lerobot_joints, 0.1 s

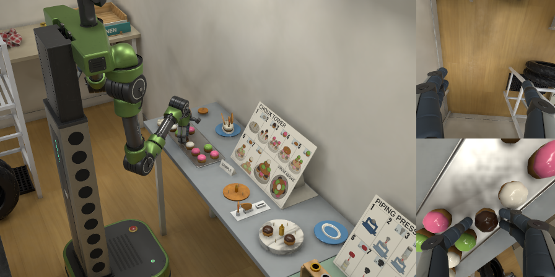R joints -32 -1 116 10 -76 166, 431 21 29, 0 0 -100, -68 -73 0, 46, tips 0 -32 145, 12 31 147, -12 31 147. L joints 72 31 76 -42 -115 -88, 181 759 57, 0 0 -100, -100 0 0, 126, tips 0 75 145, 12 -74 147, -12 -74 147. Torso joints 575. Base. Camera -483 -1918 1444, 39 73 -55, 88 -48 -1
{"right_j1.pos": -31.9, "right_j2.pos": -1.3, "right_j3.pos": 116.5, "right_j4.pos": 9.9, "right_j5.pos": -76.2, "right_j6.pos": 166.2, "right_grip.pos": 36, "right_thumb_x.pos": 0.0, "right_thumb_y.pos": -32.0, "right_thumb_z.pos": 145.1, "right_index_x.pos": 11.5, "right_index_y.pos": 31.1, "right_index_z.pos": 146.7, "right_middle_x.pos": -11.5, "right_middle_y.pos": 30.9, "right_middle_z.pos": 147.0, "left_j1.pos": 72.3, "left_j2.pos": 31.0, "left_j3.pos": 76.3, "left_j4.pos": -42.3, "left_j5.pos": -114.5, "left_j6.pos": -88.1, "left_grip.pos": 100, "left_thumb_x.pos": 0.0, "left_thumb_y.pos": 75.2, "left_thumb_z.pos": 145.4, "left_index_x.pos": 11.5, "left_index_y.pos": -74.1, "left_index_z.pos": 146.5, "left_middle_x.pos": -11.5, "left_middle_y.pos": -74.1, "left_middle_z.pos": 146.5, "t1.pos": 575.1, "forward.pos": 0.0, "left.pos": 0.0, "turn_left.pos": 0.0}

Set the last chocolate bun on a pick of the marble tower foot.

{"right_j1.pos": -31.9, "right_j2.pos": -1.4, "right_j3.pos": 116.5, "right_j4.pos": 10.0, "right_j5.pos": -76.1, "right_j6.pos": 166.1, "right_grip.pos": 30, "right_thumb_x.pos": 0.0, "right_thumb_y.pos": -28.0, "right_thumb_z.pos": 146.1, "right_index_x.pos": 11.5, "right_index_y.pos": 26.1, "right_index_z.pos": 146.7, "right_middle_x.pos": -11.5, "right_middle_y.pos": 24.9, "right_middle_z.pos": 147.0, "left_j1.pos": 72.3, "left_j2.pos": 31.0, "left_j3.pos": 76.3, "left_j4.pos": -42.3, "left_j5.pos": -114.5, "left_j6.pos": -88.1, "left_grip.pos": 100, "left_thumb_x.pos": 0.0, "left_thumb_y.pos": 75.2, "left_thumb_z.pos": 145.4, "left_index_x.pos": 11.5, "left_index_y.pos": -74.1, "left_index_z.pos": 146.5, "left_middle_x.pos": -11.5, "left_middle_y.pos": -74.1, "left_middle_z.pos": 146.5, "t1.pos": 575.1, "forward.pos": -0.1, "left.pos": 0.0, "turn_left.pos": 0.0}
